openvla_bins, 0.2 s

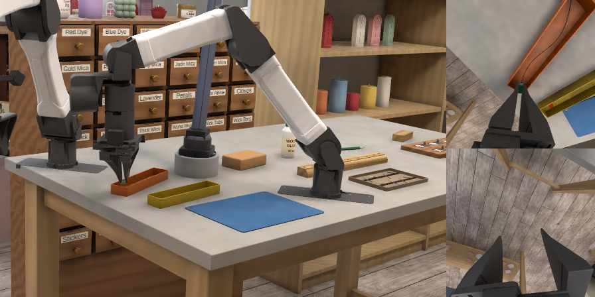R -430 -3 1346, -4 96 26, 97 10 -23, 75. L -199 57 1496, -3 97 22, 100 4 -5, 9. Camera 432, 5 -97 -22

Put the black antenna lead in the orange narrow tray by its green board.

128 128 128 128 128 128 255 131 128 131 128 127 127 18
